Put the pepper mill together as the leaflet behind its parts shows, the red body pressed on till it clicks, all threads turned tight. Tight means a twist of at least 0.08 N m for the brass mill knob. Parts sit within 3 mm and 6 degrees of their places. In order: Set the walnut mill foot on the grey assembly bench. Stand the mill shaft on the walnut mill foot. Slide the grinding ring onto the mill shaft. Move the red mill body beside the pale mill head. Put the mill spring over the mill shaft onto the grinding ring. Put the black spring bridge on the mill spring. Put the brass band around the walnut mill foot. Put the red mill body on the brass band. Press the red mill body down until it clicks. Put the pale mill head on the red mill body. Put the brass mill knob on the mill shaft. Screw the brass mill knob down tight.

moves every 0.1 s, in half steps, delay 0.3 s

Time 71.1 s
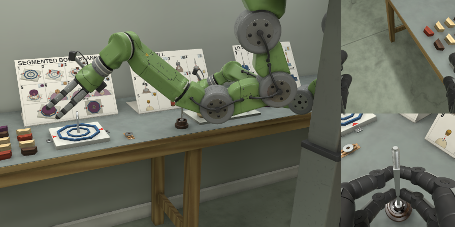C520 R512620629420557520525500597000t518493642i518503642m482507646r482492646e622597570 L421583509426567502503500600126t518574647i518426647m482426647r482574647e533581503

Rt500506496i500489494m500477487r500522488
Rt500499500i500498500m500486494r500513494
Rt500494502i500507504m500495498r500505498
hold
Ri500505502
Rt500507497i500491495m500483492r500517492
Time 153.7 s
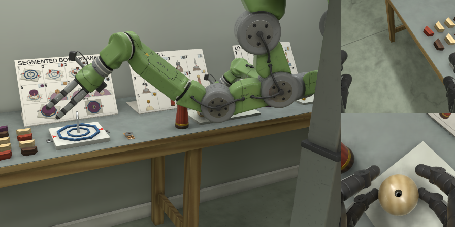C520 R535633654438577515523500597045t518470647i518530647m482534647r482466647e620588583 L421583509426567502503500600126t518574647i518426647m482426647r482574647e534580503

R476406463500470500500m500488498r500512498
R476404463500470500500r500512497
R475404462497470501500m500487497r500513497
R473404461497470501500m500486497
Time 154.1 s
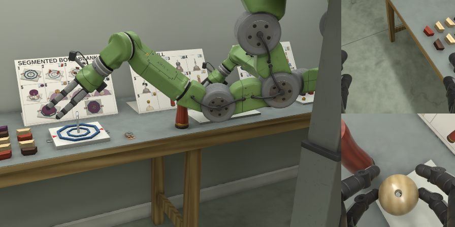C520 R531619649436577506509500600045t518470647i518530647m482534647r482466647e618584584 L421583509426567502503500600126t518574647i518426647m482426647r482574647e534580503

R470408458500468500500r500514497
R464416457500466500500m500485497
R457434457500466500500r500515497
R451460459498468499500m500484496r500516496
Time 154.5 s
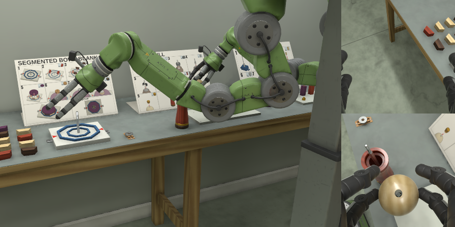C520 R525597639436577491486500599045t518470647i518530647m482534647r482466647e611573589 L421583509426567502503500600126t518574647i518426647m482426647r482574647e534580503

R453486464498474499500
R462504474499480502500m500483496r500517496
R477510484
Rm500482496r500518496
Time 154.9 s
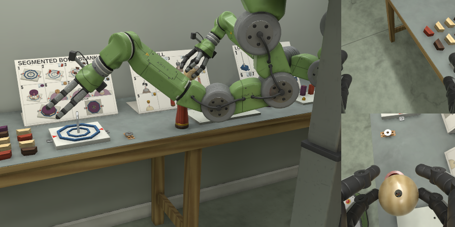C520 R517587631440577478466500594045t518470647i518530647m482534647r482466647e605565593 L421583509426567502503500600126t518574647i518426647m482426647r482574647e534580503

R503498499500500500500
Rm500481496r500519495
R503498499m500481495
Rm500480495r500520495
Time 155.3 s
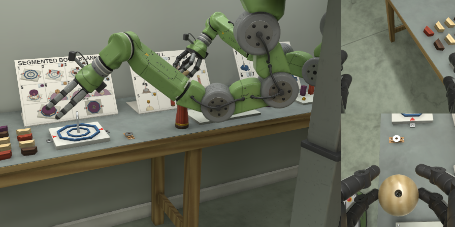C520 R511588628442577473457500591045t518470647i518530647m482533647r482467647e600563594 L420583509426567502503500600126t518574647i518426647m482426647r482574647e534580503

hold
Rm500479495r500521495
R503500499 Le504490500
R503512499r500522494
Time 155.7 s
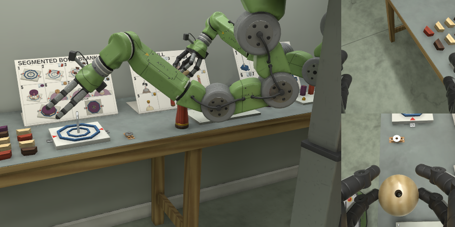C520 R511588628442577472457500590045t518470647i518530647m482533647r482467647e600563594 L420583509426567502503500600126t518574647i518426647m482426647r482574647e534580503

R503522499m500478494
R503530499m500477494
R502522501502500501500r500523494
R503522499
R504522497m500476494r500524494
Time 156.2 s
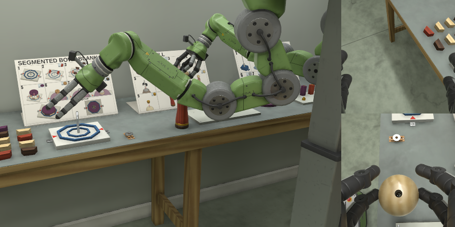C520 R511591628442577472457500590045t518470647i518530647m482533647r482467647e601565593 L421583509426567502503500600126t518574647i518426647m482426647r482574647e535578503

R504522497r500524493
R503522499m500475493r500525493
R503524499
R503524499m500474493
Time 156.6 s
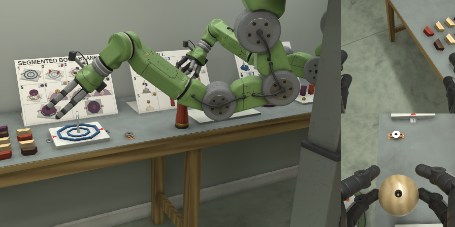C520 R511596628442577473457500590045t518470647i518530647m482533647r482467647e601567593 L420583509426567502503500600126t518574647i518426647m482426647r482574647e535578503

R503524499r500526493
R503522499m500473493
R503520499m500473492r500527492
R504518500
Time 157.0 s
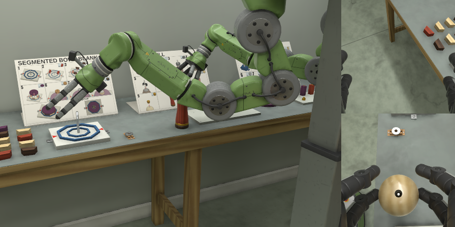C520 R511601628442577473457500590045t518470647i518530647m482533647r482467647e602569592 L421583509426567502503500600126t518574647i518426647m482426647r482574647e535578503

Rm500472492r500528492
hold
R503500499m500471492
Rm500471491r500529491
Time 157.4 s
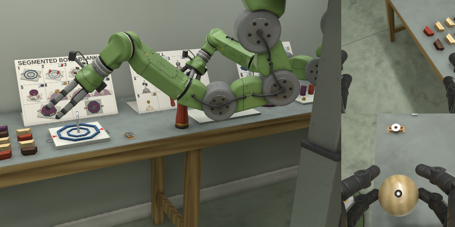C520 R511606628442577473457500590045t518470647i518530647m482533647r482467647e602571592 L421583509426567502503500600126t518574647i518426647m482426647r482574647e535578503

Rt500496500i500503500m500474492r500526492
Rt500491500i500509500m500480494r500520494
Rt500488500i500512500m500485496r500515496
Ri500510500m500487496r500513496
Rm500489497r500511497
Rm500491498r500510498
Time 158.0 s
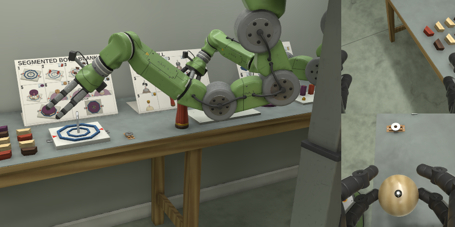C520 R511606628442577473457500590057t518463647i518536647m482533646r482467646e602571592 L421583509426567502503500600126t518574647i518426647m482426647r482574647e535578503

Rm500492498r500508498
Rm500494499r500506499
Rm500496499r500504499
Rm500498500r500503500
Rm500499500r500501500
Rm500501500r500499500
R508488502m500502500r500498500 L507500508501506503500t500495500i500505500m500505500r500495500
R519468507m500504500r500497500 L514504525501518507500t500489500i500511500m500511500r500489500
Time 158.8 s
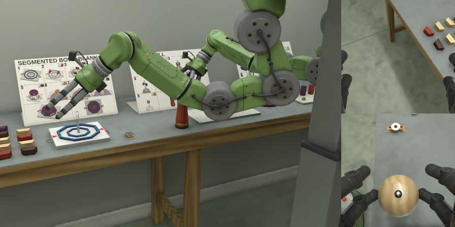C520 R511606628442577473457500590070t518457647i518543647m482535646r482465646e602571592 L421583509426567502503500600126t518574647i518426647m482426647r482574647e535578503

R533458515501494498500m500506501r500494501 L523508539503528511500t500489500i500512500m500512500r500488500
R548462520504480493500m500506501r500494501 L528508546504534513500t500491500i500511500m500511500r500489500
R559478526507464486500t500505500i500495500m500494500r500506500 L527510548503534515500t500494500i500511500m500511500r500489500
R563504530513450480500t500511500i500489500m500488500r500512500 L527512548503534515500t500495500i500511500m500511500r500489500
R566528534518440478500t500512500i500488500m500488500r500512500 L524512549504536513500t500495500i500511500m500511500r500489500
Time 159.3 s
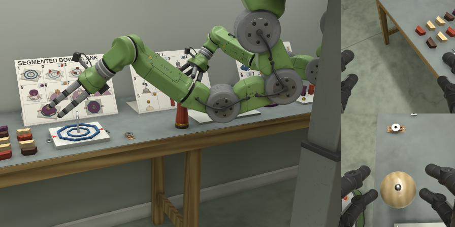C520 R514601629443577472456500590071t518457647i518543647m482539646r482462646e603569593 L422585514424564511514500599111t518564647i518437647m482437647r482563647e539580503

R567544535523432478500t500512500i500488500m500494500r500505500 L524512546507536513500t500493500i500509500m500509500r500491500
R572554535529428479500t500505500i500495500m500495500r500505500 L524512546507536513500t500492500i500504500m500504500r500496500
R572560535532426483500t500505500i500494500m500496500r500504500 L526510545509536514500t500491500i500503500m500503500r500497500
R574566536534426486500t500503499i500495499m500496499r500505499 L527510543510536512500t500499500i500506500m500506500r500494500
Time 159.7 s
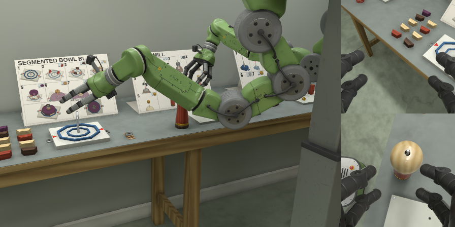C520 R528603636466587464425499567049t518468647i518533647m482530647r482470647e599559602 L428587526423555534541500591088t518555647i518452647m482452647r482548647e547586502

R574568536534428491500t500509498i500487497m500488497r500512497 L526510545510536512500t500488499i500526496m500526496r500474496
R571570532535430493500t500502500i500497500m500498500r500502500 L524510546510536512500t500499500i500500499m500500499r500500499
R567572532535430498500t500498501i500502501m500502501r500497501 L524512546511536510500t500499499i500493500m500493500r500507500
R554568526530438502500 L524512544512536508500t500502500r500513501
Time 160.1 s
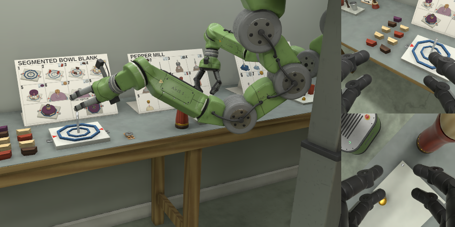C520 R544616644493596474402499520034t518475646i518525646m482525646r482475646e599566602 L433589536430545555562500579073t518547647i518458647m482458647r482542647e549589501

R537558515525450504500 L522512545512536508500
R520540506518468505500r500499500 L522512545513536509500
R507518499508484502500 L522512545514536507500
R503504499 L522512545512536506500
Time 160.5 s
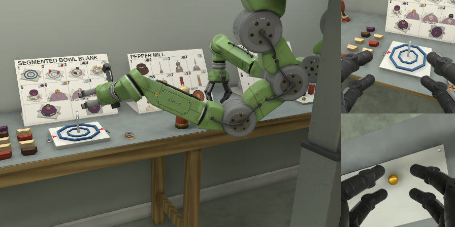C520 R555628650501600492402499479033t518475647i518524647m482524646r482476646e604580597 L438592545442537572578500563070t518544646i518458646m482458646r482542646e548590501

L524512546512536506500
L525514547513536505500
L527514548514536503500
L531512550514536503500
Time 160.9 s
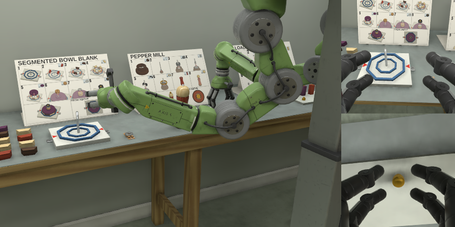C520 R557634651500600500407500464034t518475647i518525647m482524646r482475646e607586594 L443594557463526589592500539071t518543647i518457646m482457646r482544646e541592501

L536514552514536503500
L540516557515536501500
L547520561515534501500
L556522565513534500500
